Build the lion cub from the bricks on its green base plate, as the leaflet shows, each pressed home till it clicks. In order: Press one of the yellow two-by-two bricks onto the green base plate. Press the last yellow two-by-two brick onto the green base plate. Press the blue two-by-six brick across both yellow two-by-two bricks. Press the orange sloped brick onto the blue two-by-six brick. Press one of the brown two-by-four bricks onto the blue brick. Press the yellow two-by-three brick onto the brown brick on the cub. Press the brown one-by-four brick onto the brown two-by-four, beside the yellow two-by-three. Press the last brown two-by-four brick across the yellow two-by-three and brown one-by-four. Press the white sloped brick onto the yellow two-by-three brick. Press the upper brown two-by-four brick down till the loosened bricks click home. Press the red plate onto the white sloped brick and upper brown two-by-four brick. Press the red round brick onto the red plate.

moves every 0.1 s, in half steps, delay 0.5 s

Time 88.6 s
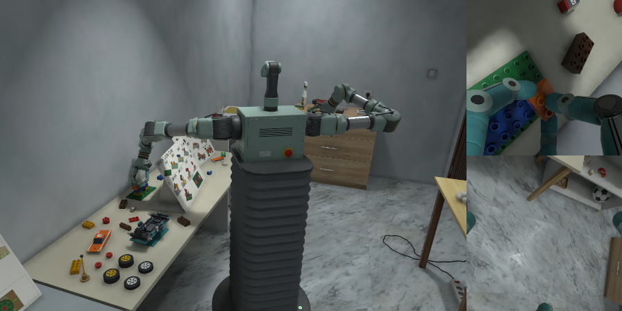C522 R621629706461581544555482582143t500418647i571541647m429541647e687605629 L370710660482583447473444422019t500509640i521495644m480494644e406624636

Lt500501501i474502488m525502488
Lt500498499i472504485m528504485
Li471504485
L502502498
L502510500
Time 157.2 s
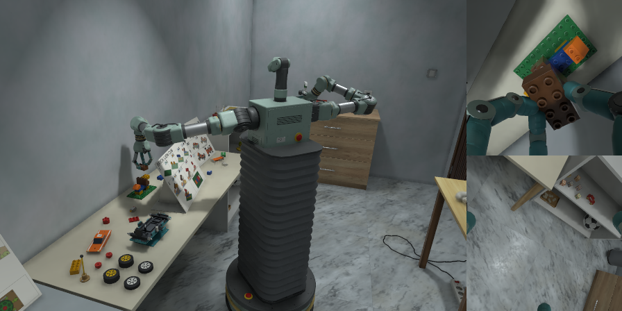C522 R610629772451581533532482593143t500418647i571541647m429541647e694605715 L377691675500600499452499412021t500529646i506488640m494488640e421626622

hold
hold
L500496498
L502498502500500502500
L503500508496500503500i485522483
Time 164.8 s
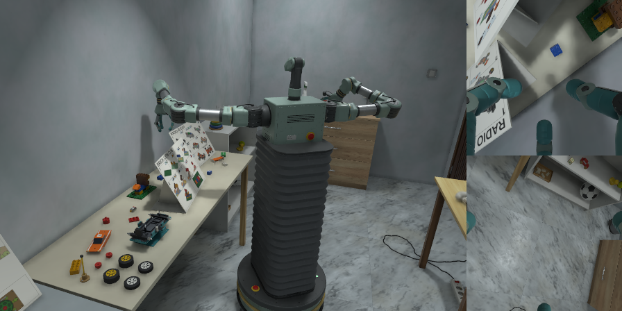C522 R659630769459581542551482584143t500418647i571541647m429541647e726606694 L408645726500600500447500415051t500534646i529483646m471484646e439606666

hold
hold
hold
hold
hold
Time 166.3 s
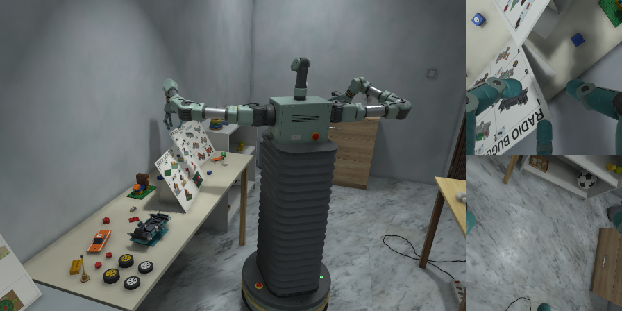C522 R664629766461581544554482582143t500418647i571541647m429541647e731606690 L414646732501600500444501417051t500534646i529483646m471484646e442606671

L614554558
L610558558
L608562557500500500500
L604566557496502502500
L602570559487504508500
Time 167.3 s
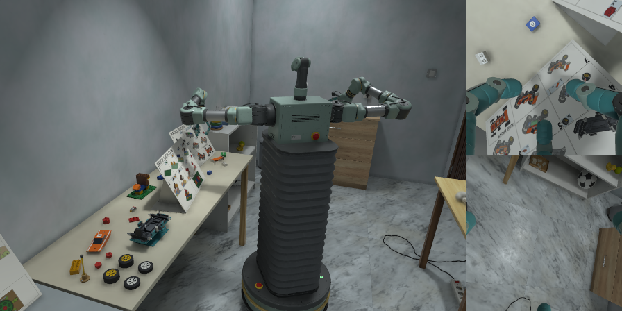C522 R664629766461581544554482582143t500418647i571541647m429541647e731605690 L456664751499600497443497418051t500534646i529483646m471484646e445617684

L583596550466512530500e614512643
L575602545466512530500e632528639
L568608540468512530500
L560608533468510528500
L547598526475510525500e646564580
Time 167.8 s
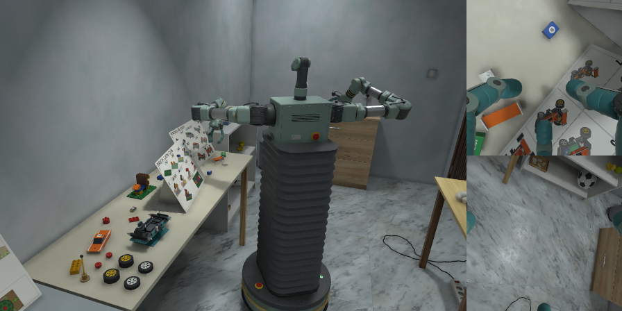C522 R664629766461581544554482582143t500418647i571541647m429541647e731605690 L475682763480594474440467427051t500534646i529483646m471484646e459618714

L534580516480508520500
L517548508488506513500
L506522501
hold
hold
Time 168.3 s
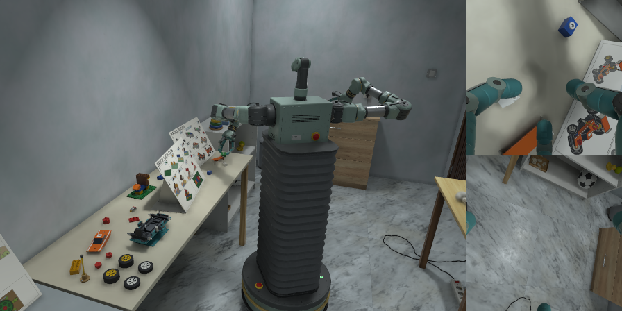C522 R665629766461581544554482582143t500418647i571541647m429541647e731606690 L489704771458579455445439443051t500534646i529483646m471484646e488628738

hold
hold
L496516498
L494536497
L494548497
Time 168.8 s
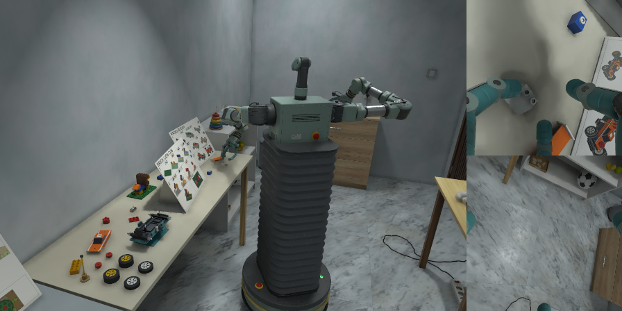C522 R664629766461581544554482582143t500418647i571541647m429541647e731605690 L491710772453574452448433448051t500534646i529483646m471484646e498632742

L494546497
L496536498502500500500
L498524498
L498514496
hold
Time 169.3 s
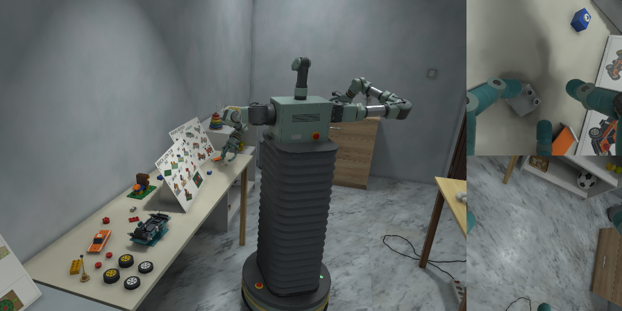C522 R665629766461581544554482582143t500418647i571541647m429541647e731605690 L490715772453574452448433447051t500534646i529483646m471484646e500636742

hold
Lt500497500i497502500m503502500
Lt500489500i490506500m510505500
Lt500489500
Lt500495500i496502500m503502500
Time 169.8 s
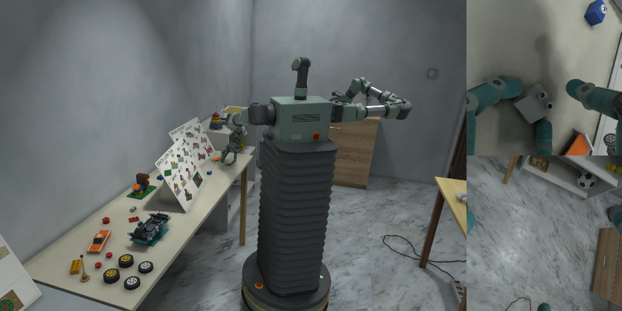C522 R665629766461581544554482582143t500418647i571541647m429541647e731605690 L490721773453574453448433447051t500534646i529483646m471484646e503640741

Lt500494497i491505496m509505496
Lt500485492i478512487m522513487
Lt500475486i466519476m534519476
Lt500478487i465517475m535517475
Lt500483490m535514475
hold
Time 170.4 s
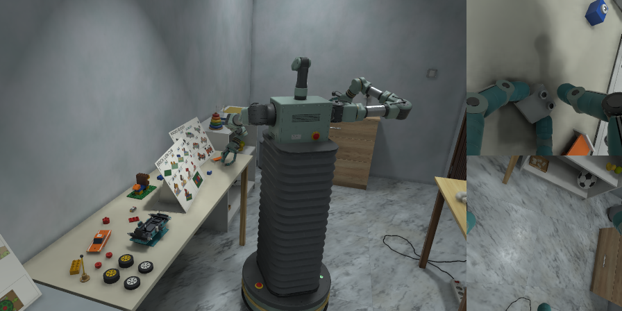C522 R665629766461581544554482582143t500418647i571541647m429541647e731605690 L490721772453574453448433447033t500523646i522488646m478488646e503640741

Li465514476
Li465513476
hold
hold
hold
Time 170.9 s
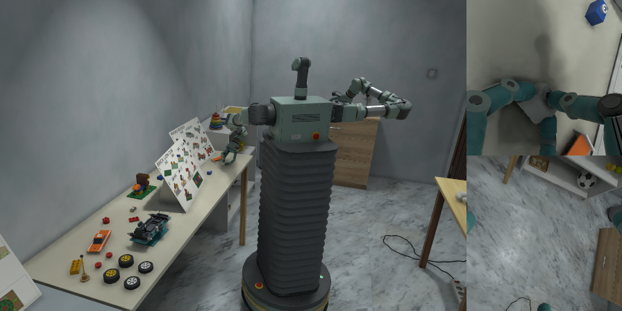C522 R665629766461581544554482582143t500418647i571541647m429541647e731605690 L490721773453574453448433447021t500513641i521494644m480494644e503640741

hold
hold
Lt500485491m536513475
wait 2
L497466496
L497432496500498500500i464512476m536512475
L490392497
L487374492500496498500
L479364491500494498500
L475362489500492500500
L467362486500492500500
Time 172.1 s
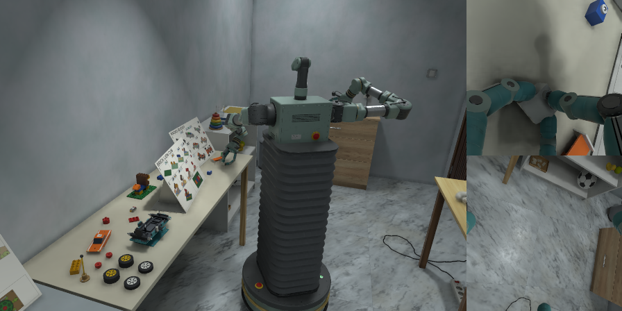C522 R665629766461581544554482582143t500418647i571541647m429541647e731605690 L490719772453574453448433447021t500513641i520493644m480494644e500637742

L462364483500492500500
L454368482
L446372479500494500500i464512475m537512474
L436376476498494500500
L427382473500492500500
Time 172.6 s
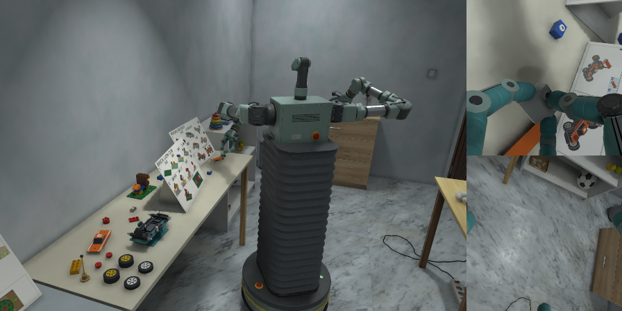C522 R665629766461581544554482582143t500418647i571541647m429541647e731605690 L487693772455575452449434445021t500513641i520493644m480494644e488616740

L417390470500494500500
L407400467500494500500t500486492
L396412463500494500500
L388424462500492500500
L380438459
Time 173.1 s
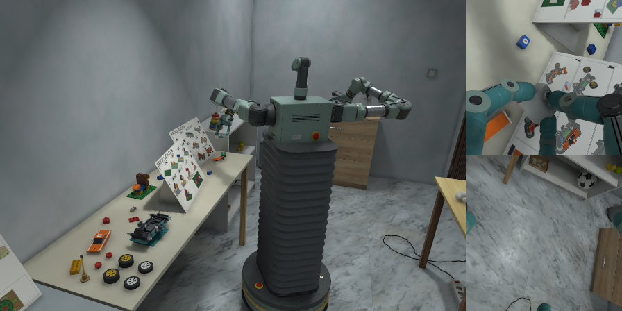C522 R665629766461581544554482582143t500418647i571541647m429541647e731605690 L477666768457575450452434443021t500513641i520493644m480493644e479596734

L376452457500494500500
L374470457500494500500t500487492i463511474m538512473
L376486457500494500500
L394502463500496500500
L415510470500496502500t500487493
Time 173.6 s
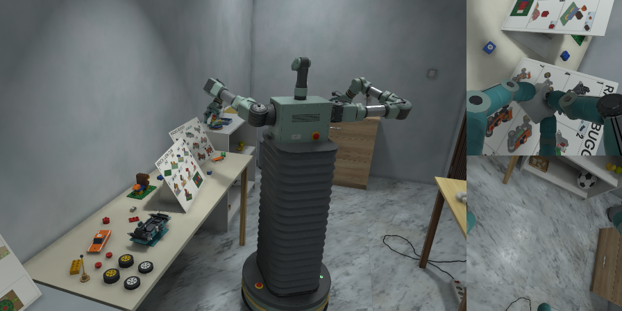C522 R665629766461581544554482582143t500418647i571541647m429541647e731605690 L454646761460575448455434440021t500513641i520493644m480493644e471584723

L450512482
L475506489
hold
Lm539512472
hold
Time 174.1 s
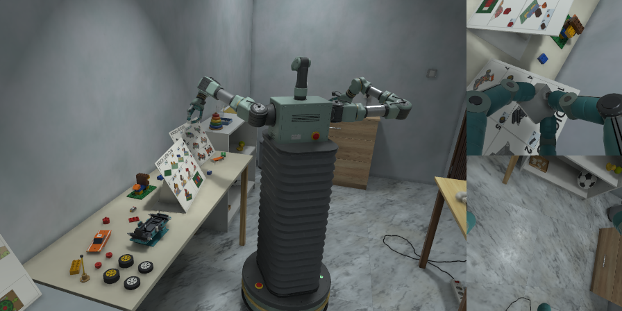C522 R664629766461581544554482582143t500418647i571541647m429541647e731605690 L432643754463576447456435438021t500513641i520493644m480493644e465584717

Lt500488493
Li462511474
B500501501
B497508507
Lm539511472 B492520519
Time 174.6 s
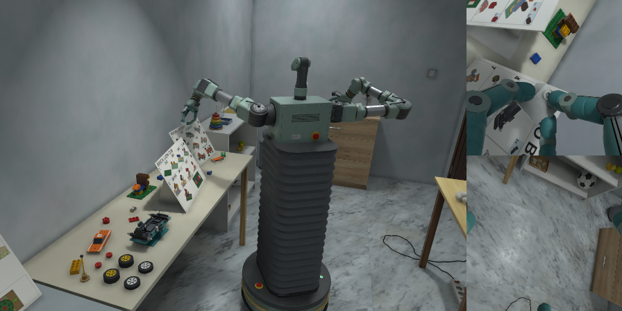C522 R664629766461581544554482582143t500418647i571541647m429541647e731605690 L427645752462575446458434438021t500513641i520493644m480493644e464586716

B485535532
B480546543
B477554549
B476556552
Li462511473m539511471 B477554549
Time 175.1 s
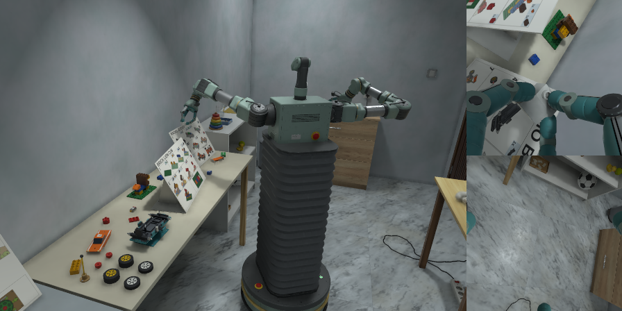C522 R659630767459581542551482584143t500418647i571541647m429541647e727605691 L422644745463575444460433437021t500513641i520493644m480493644e460586712

L511492505500500500500 B480546543
L515490506t500489494 B486534532
B492519520
hold
hold
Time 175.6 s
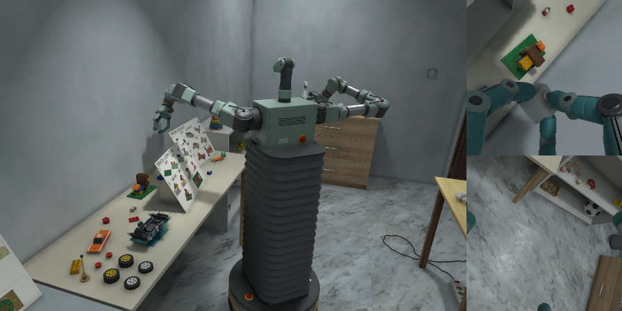C522 R616628758454581536537481591143t500418647i571541647m429541647e698605696 L386646700474576440470435431021t500513641i520493644m480493644e431585672

hold
hold
Li461511473
Lm540511471
hold
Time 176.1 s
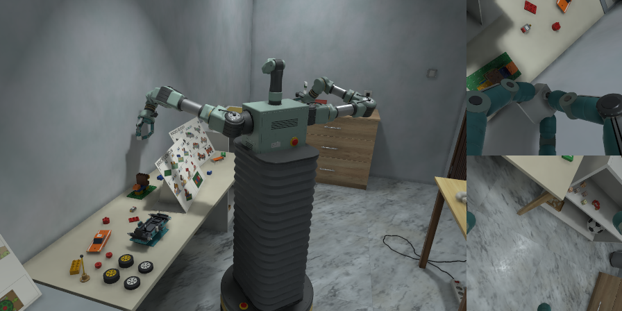C522 R604629756451581533532482593143t500418647i571541647m429541647e687605697 L378644683477575438474434429021t500513641i520493644m480493644e422585657

Lt500490494m539511472
hold
hold
Lm540511471
hold
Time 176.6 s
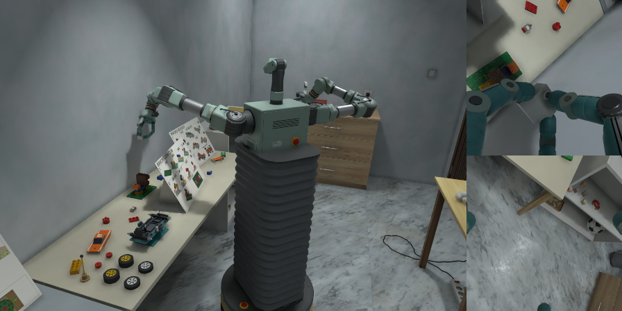C522 R603628754451581533532481593143t500418647i571541647m429541647e687605698 L377645682478576439474435429021t500513641i520493644m480493644e422586656

Lm540510471
L500512496t500490495m540510472
L502544498
L502580500i462510474m539510472
L502612502500502500500
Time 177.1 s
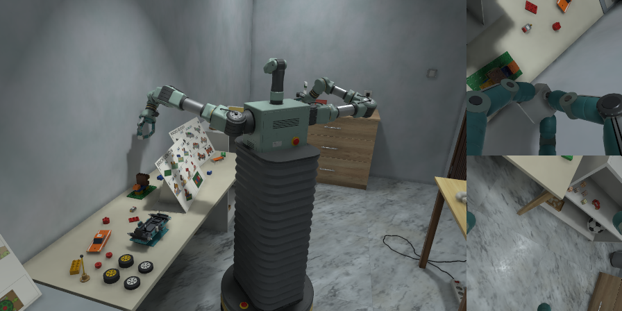C522 R604629755451581533532482593143t500418647i571541647m429541647e687605698 L377645683477575438474434429021t500513641i520493644m480493644e422586657

L502628500
L502638500
L502638498t500491495
L502636498
L502624498
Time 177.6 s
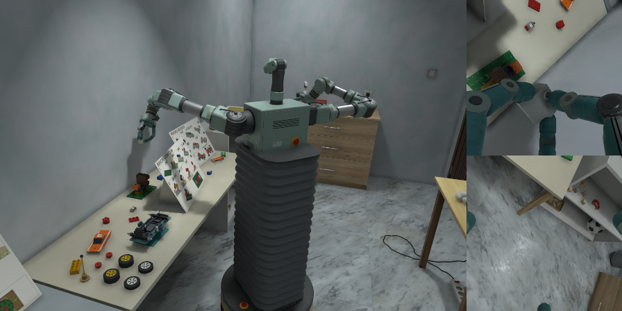C522 R604629755451581533532482593143t500418647i571541647m429541647e687605698 L378658683477575438474434429021t500513642i520493644m480493644e421592658

L502604498i461510474
L502576498
L500542498
Li461510473m540510472
hold
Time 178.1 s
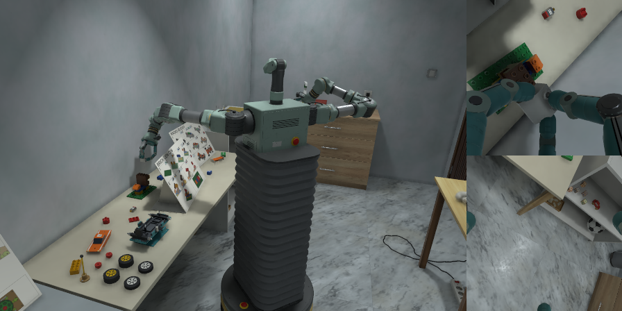C522 R603629755451581533532482593143t500418647i571541647m429541647e687605698 L378684683477575438474434430021t500513642i520493644m480493644e421611661

L502498496
Li461509474
hold
Lt500492496m539509473
L502498500
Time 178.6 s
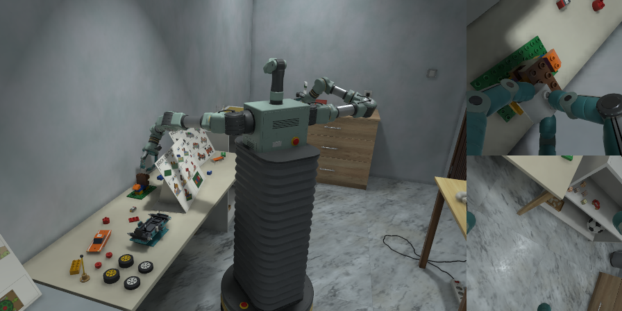C522 R604629755451581533532482593143t500418647i571541647m429541647e687605698 L378694683477575439474434429021t500513642i520493644m480493644e423619664

L502502502498500502500
L502514502
L502524500i462509475
L500528496m539508473
L500524496
L501518494t500493496
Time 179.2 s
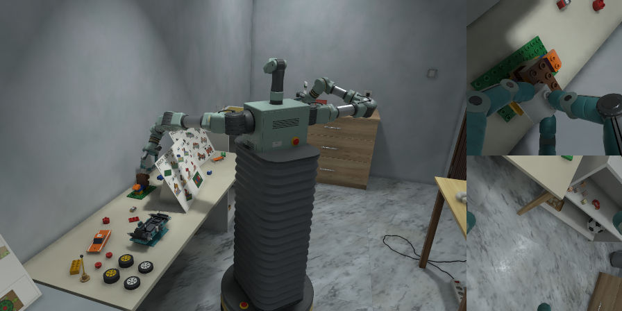C522 R604629755451581533532482593143t500418647i571541647m429541647e687605698 L378694684477575439474434429021t500513642i520492644m480493644e423619664

L500510496i462508475m538508474
L500508496
L500506496i461509474m539509472
L500504496t500492496i461509473m540509471
Lm540509472
